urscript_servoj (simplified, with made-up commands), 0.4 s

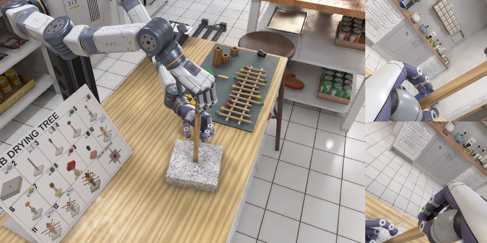R joints 98 5 -66 26 69 -64 4, 819 -101 297, 11 4 -99, 95 28 12, 0, tips 16 43 121, 21 53 124, 4 56 124, -13 53 122, -27 55 110. L joints 51 -6 -42 50 -54 -16 172, 804 -100 158, 55 -83 4, -83 -55 1, 32, tips 15 -23 124, 23 -70 125, 7 -70 125, -10 -40 66, -21 -39 60. Torso joints 695. Base. Camera 1229 -622 882, -48 52 -70, 73 68 1
right: servoj([1.7050, 0.0889, -1.1600, 0.4522, 1.2027, -1.1106, 0.0635])
right: rq_move(255)
right: set_thumb([0.016, 0.043, 0.121])
right: set_index([0.021, 0.053, 0.124])
right: set_middle([0.004, 0.056, 0.124])
right: set_ring([-0.013, 0.053, 0.122])
right: set_little([-0.027, 0.055, 0.110])
left: servoj([0.8849, -0.1002, -0.7252, 0.8664, -0.9360, -0.2719, 3.0098])
left: rq_move(171)
left: set_thumb([0.015, -0.023, 0.124])
left: set_index([0.023, -0.070, 0.125])
left: set_middle([0.007, -0.070, 0.125])
left: set_ring([-0.010, -0.040, 0.066])
left: set_little([-0.021, -0.039, 0.060])
set_torso([0.695])
set_base([0.000, 0.000, 0.0000])

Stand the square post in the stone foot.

right: servoj([1.6810, 0.1072, -1.1626, 0.4906, 1.1921, -1.1006, 0.0826])
right: set_thumb([0.015, 0.040, 0.124])
right: set_index([0.021, 0.051, 0.125])
right: set_middle([0.004, 0.052, 0.125])
right: set_ring([-0.013, 0.051, 0.122])
right: set_little([-0.027, 0.054, 0.109])
left: servoj([0.8849, -0.1010, -0.7246, 0.8652, -0.9378, -0.2715, 3.0108])
left: rq_move(172)
left: set_thumb([0.016, -0.023, 0.124])
left: set_ring([-0.010, -0.040, 0.065])
left: set_little([-0.022, -0.039, 0.060])
set_base([0.000, 0.000, -0.0001])
